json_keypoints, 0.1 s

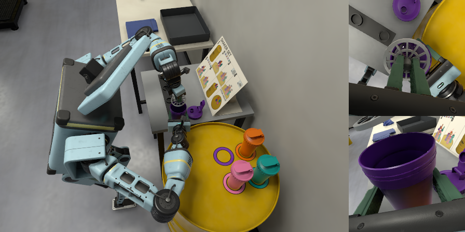R 468 -2 135, 18 96 -21, 98 -18 0, 74. L 470 11 242, 19 6 -98, 32 -95 0, 12. Base. Camera 289 -697 1078, 13 58 -80, 98 -21 1
{"right": {"points": [447.0, -117.5, 160.9, 422.0, 6.3, 135.3, 514.4, -10.6, 135.6]}, "left": {"points": [446.9, 3.0, 359.9, 474.9, -4.7, 242.3, 464.6, 26.0, 242.3]}, "base": [0.0, 0.0, 0.000]}

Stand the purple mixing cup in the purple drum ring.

{"right": {"points": [446.9, -116.8, 161.3, 426.6, 6.1, 135.7, 509.5, -9.1, 135.9]}, "left": {"points": [449.0, -8.1, 355.5, 476.7, -10.4, 238.4, 470.2, 9.0, 238.2]}}
